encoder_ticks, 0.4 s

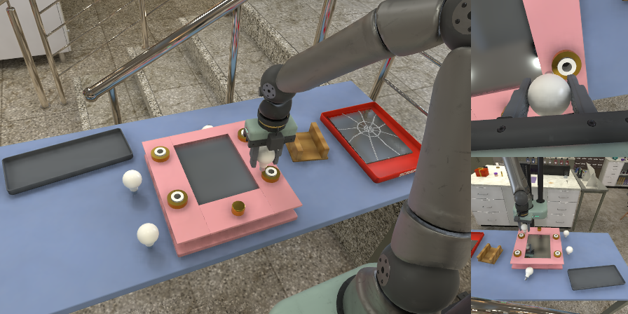R joints 29 20 42 123 -20 43 -146, 442 48 995, 1 0 -100, -15 -99 0, 46. Torso joints 560. Base. Camera -72 414 1626, 62 -34 -71, -41 -91 8
2383,2277,2523,3452,1819,2535,390,46,560,0,0,2048

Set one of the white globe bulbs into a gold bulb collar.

2446,2291,2557,3453,1794,2543,204,43,560,0,0,2048
